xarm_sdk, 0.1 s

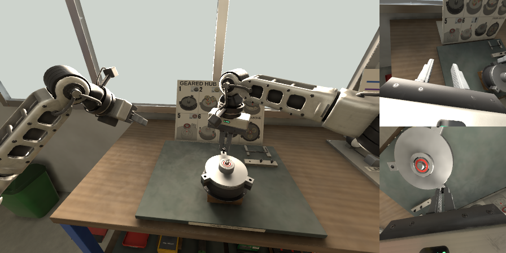R 527 -67 136, 1 0 -100, 35 94 0, 8. L 536 218 215, 65 -28 -71, -39 -92 0, 44. Base. Camera 130 9 441, 86 8 -51, 10 -100 0
right.set_servo_cartesian([526.5, -66.5, 135.6, 179.8, 0.3, 159.7])
right.set_gripper_position(64)
left.set_servo_cartesian([536.3, 218.2, 214.8, -179.9, -45.1, -23.1])
left.set_gripper_position(338)
base.move(0.0, 0.0, 0.0)

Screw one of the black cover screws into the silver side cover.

right.set_servo_cartesian([525.5, -66.6, 130.6, 179.9, 0.3, 159.7])
right.set_gripper_position(0)
base.move(-0.2, 0.0, 0.0)
